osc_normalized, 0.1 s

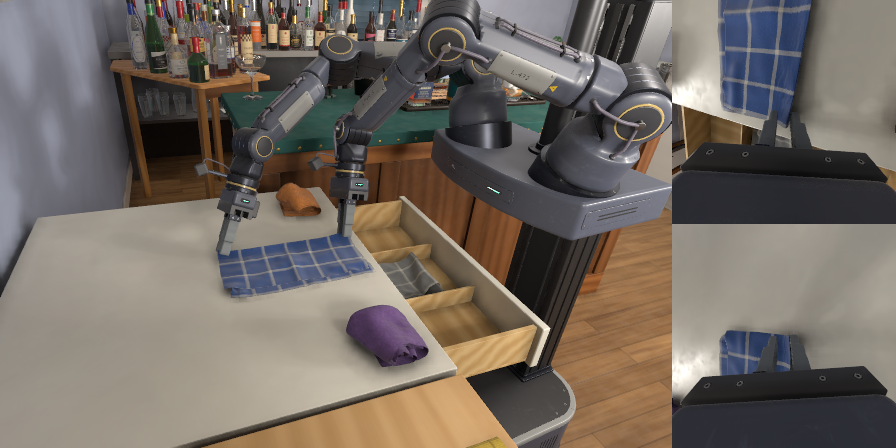R 721 -104 803, 41 34 -85, 7 -94 -34, 18. L 453 -83 803, 21 36 -91, -1 -93 -37, 18. Base. Camera 837 680 1301, -37 -79 -49, -91 41 4

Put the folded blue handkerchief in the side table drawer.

[-0.007, -0.033, 0.011, 0.000, 0.000, 0.000, 0.68, 0.000, -0.028, 0.007, 0.000, 0.000, 0.000, 0.68, 0.000, 0.000, 0.000]
